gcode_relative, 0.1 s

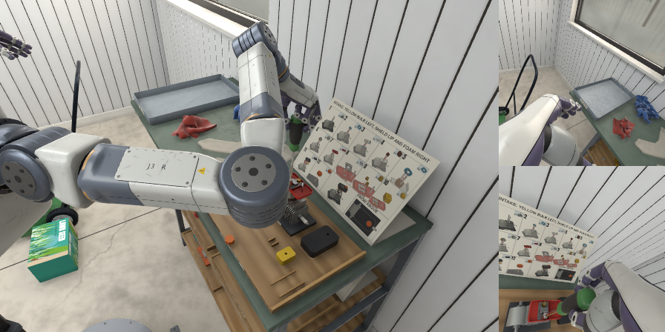R 423 -595 355, 0 0 -100, 23 -97 0, 25, tips 15 27 124, 24 66 125, 6 68 125, -10 42 56, -22 42 51. L 518 273 437, 25 -72 -64, -91 -41 11, 96, tips 15 12 123, 21 -106 124, 4 -106 125, -13 -107 122, -28 -104 102. Camera -219 -630 739, 75 18 -63, 23 -97 0

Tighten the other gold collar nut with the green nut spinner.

T1 G91 G1 X0.0 Y0.0 Z0.0 A0.3 B-0.1 C2.9 S27.3
T1 M100 (thumb) 0.0 -4.1 0.5
T1 M100 (index) 0.0 2.6 0.6
T1 M100 (middle) 0.2 2.6 0.5
